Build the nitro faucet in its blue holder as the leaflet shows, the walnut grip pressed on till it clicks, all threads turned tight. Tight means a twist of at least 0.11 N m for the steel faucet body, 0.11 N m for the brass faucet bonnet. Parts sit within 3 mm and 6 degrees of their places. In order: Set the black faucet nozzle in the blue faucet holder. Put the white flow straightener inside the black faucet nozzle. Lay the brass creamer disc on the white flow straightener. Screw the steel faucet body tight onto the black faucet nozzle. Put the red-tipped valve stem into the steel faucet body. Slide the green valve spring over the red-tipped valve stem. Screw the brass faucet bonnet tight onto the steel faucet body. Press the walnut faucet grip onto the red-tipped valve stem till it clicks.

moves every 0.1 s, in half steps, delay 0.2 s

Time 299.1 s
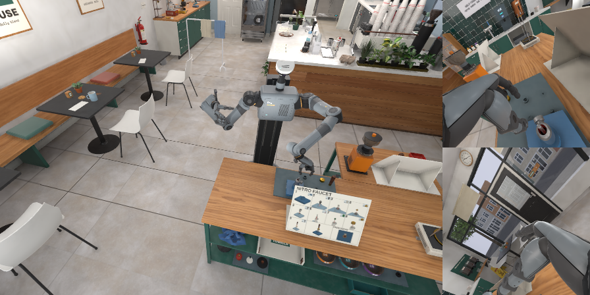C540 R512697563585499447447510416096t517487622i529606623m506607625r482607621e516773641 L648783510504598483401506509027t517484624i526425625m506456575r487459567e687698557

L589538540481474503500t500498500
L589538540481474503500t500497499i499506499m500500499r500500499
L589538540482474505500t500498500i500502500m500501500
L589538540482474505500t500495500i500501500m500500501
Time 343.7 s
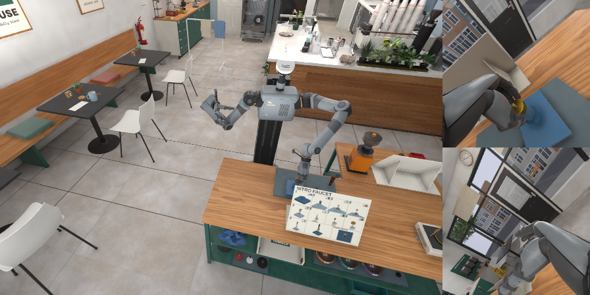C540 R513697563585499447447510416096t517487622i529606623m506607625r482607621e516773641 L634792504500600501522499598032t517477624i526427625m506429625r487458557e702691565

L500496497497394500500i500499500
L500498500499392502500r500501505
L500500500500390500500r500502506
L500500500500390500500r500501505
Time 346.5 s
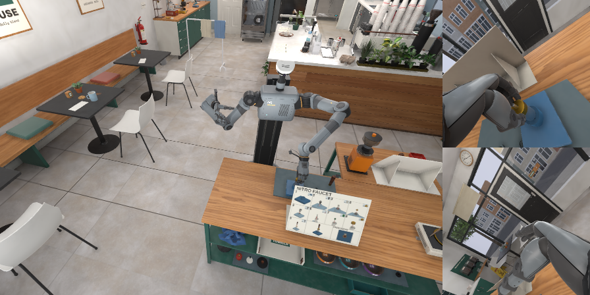C540 R513697563585499447448510415096t517487622i529606623m506607625r482607621e516773641 L634791504501600500517500599028t517476623i526431624m506432624r487458557e700692564

L500500497499518502500t500501500i500499500m500499500r500501501
L500502500502482501500t500501500r500501501e500510497
L500502500502446501500t500501500i500498500m500498500
L498500499500424500500t500502500i500498500m500498500
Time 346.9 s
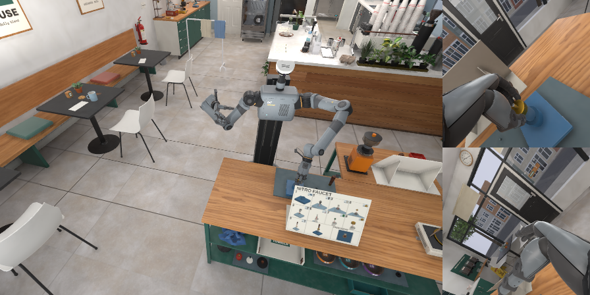C540 R512697563585499447447510416096t517487622i529606623m506607625r482607621e516773641 L634791504500600500542500591030t517477624i526430625m506431624r487459557e703690566

L498498496500408500500t500503500i500497500m500497500
L500498497499396502500t500503500m500497500
L500498497498392499500m500497500r500500502e425516467
L501498498498390499500i500499500r500501505
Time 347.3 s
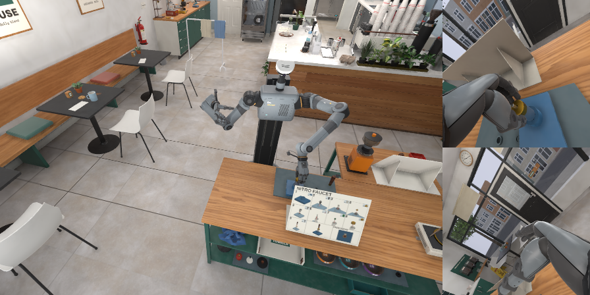C540 R512697563585499447447510416096t517487622i529606623m506607625r482607621e516773641 L634791504499600501484499599036t517479624i526427625m506428624r487459558e698692562

L498498499498390499500t500501500i500499500r500501506
L499500502500390500500r500501506
L499500502500392500500r500500504
L500500500500394500500
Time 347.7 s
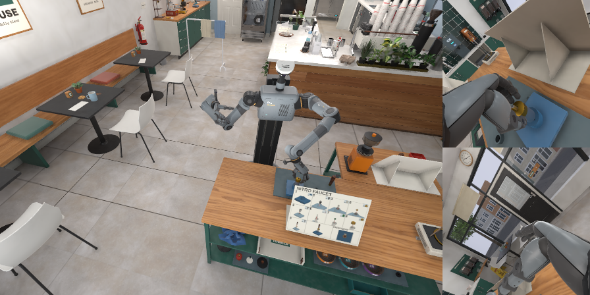C540 R512697563585499447447510416096t517487622i529606623m506607625r482607621e516773641 L634791503500600500411500546039t516481624i526425625m506425624r487460564e679700555

L502502501500394500500
L500502503499394502500t500497500i500502500m500502500r500500501
L500500503499394502500t500495500i500505500m500505500
L503498500499398502500t500495500
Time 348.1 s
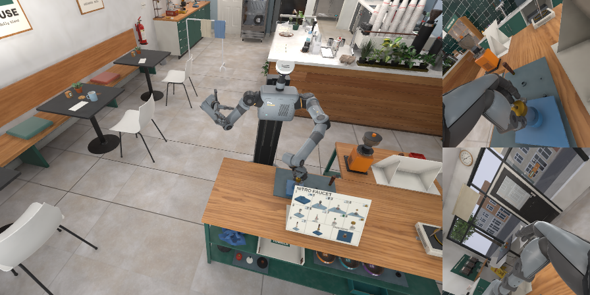C540 R512697563585499447447510416096t517487622i529606623m506607625r482607621e516773641 L634791504500600500403500476039t516481624i526425625m506425624r487460566e669709553

L503500500500436500500t500495500i500505500m500505500
L503500500500480500500t501500500i500501500m500501500
Lt501496499i500501499m500501499r500500499
Lt502492498i500503499m500502499r500500497
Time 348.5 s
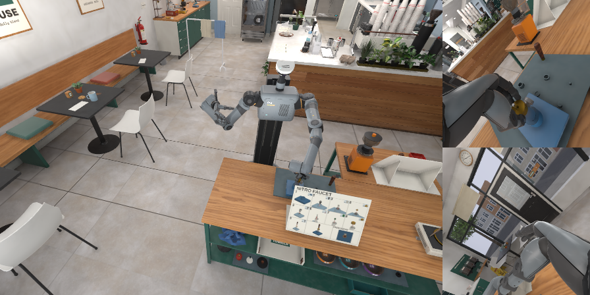C540 R512697563585499447447510416096t517487622i529606623m506607625r482607621e516773641 L634791504500600500433500426030t516477624i526430625m506431625r487460567e661719554

hold
Lt501493499i500504500m500503500r500500497
L500500500500504500500t501491498i500506499m500504499r500500497
L500500500500534500500t502481495i499511498m500509497r500500497
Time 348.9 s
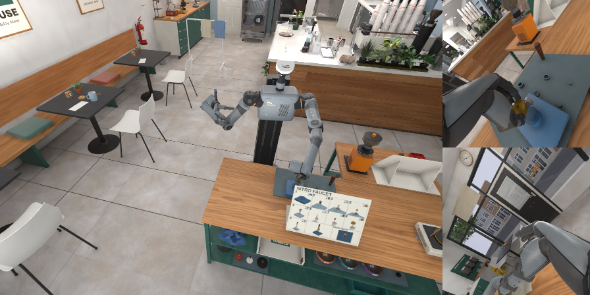C540 R512697563585499447447510416096t517487622i529606623m506607625r482607621e516773641 L634791504500600500433500426029t517475623i526429624m506431624r487460564e661719554

L500500500500570500500t503470489i499516495m500514494r500500497
L500500500500586500500t503468488i499518495m500514494r500500497
L500500500501588498500t503468488i499519494m500515494
L500500500501588498500r500499498
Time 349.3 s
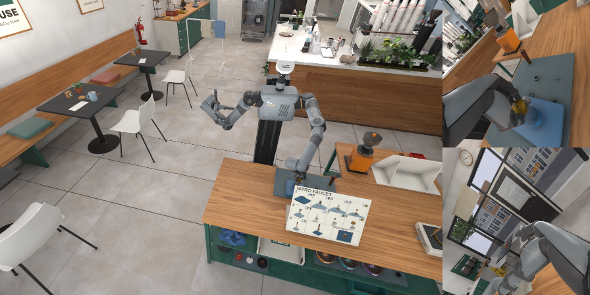C540 R512697563585499447447510416096t517487622i529606623m506607625r482607621e516773641 L634791504500600500411500454026t517474623i526430624m506433624r487460560e664715554

L500500497500584500500
L501500498500554500500r500499499
L500500500
L500500497500504500500t498468488m500513495r500499499
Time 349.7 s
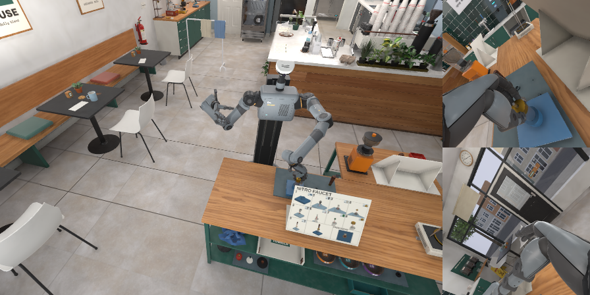C540 R512697563585499447448510416096t517487622i529606623m506607625r482607621e516773641 L634791504500600500401500515025t520474623i526430624m506434623r487459558e673706554

hold
L500500500500500500500
hold
Lt496468488r500499499
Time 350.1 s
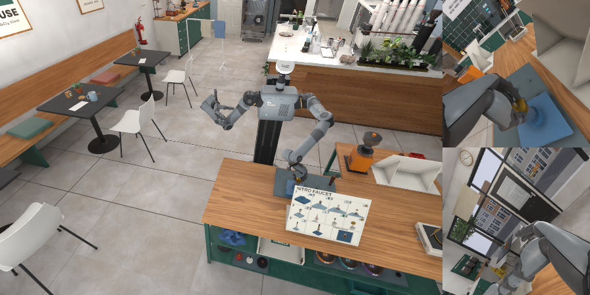C540 R512697563585499447447510416096t517487622i529606623m506607625r482607621e516773641 L634791504500600500402500518025t521474623i526430624m506434624r487458557e674704554

hold
Lt498471489i499517495m500512495
Lt498486496i500508498m500505498
L500500497500500500500t501500500i500499500m500499500r500501501
Lt501501500
L500500497500498500500t500502500i500499500m500498500
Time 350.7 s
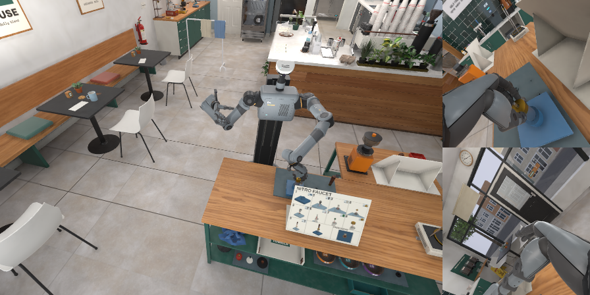C540 R512697563585499447447510416096t517487622i529606623m506607625r482607621e516773641 L634791504500600500401500517026t520474623i526429624m506434624r486457556e674705554

Lt500502500i500499500m500498500
L501500498498498499500t500503500i500496500m500497500
L502500501498496499500t498507500i501494500m500492500r500501504
Lt497505500i500496500m500491500r500501505
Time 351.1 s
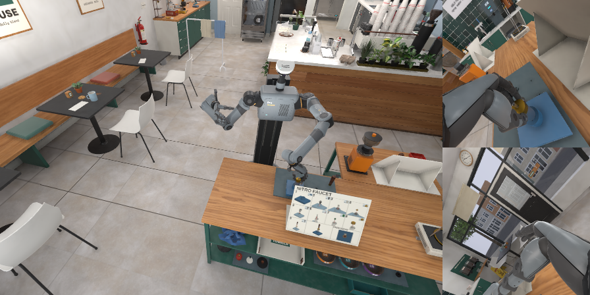C540 R512697563585499447447510416096t517487622i529606623m506607625r482607621e516773641 L634791504500600500401500516032t521477623i526428625m506431624r487458557e673705554

L500490500i500499500m500495500r500501505
L500476500t498498500i500501500m500500501r500501506
L500464500499498502500t499495500i500505500m500504500r500501505
L502458501m500505500
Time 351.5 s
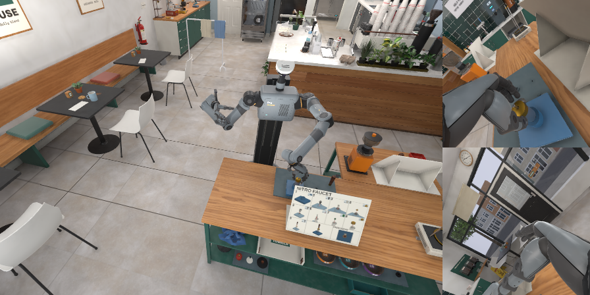C540 R512697563585499447447510416096t517487622i529606623m506607625r482607621e516773641 L634790504501600500401501514043t518482623i526423625m506423624r487459562e673705554

L510462507493498500500t499500500i500501500m500501500
L525472510484496501500t500496500i500501500m500502500r500500499
L546486518482494502500t500499500i500502500m500502500r500499500
L566496524481492499500t500497500
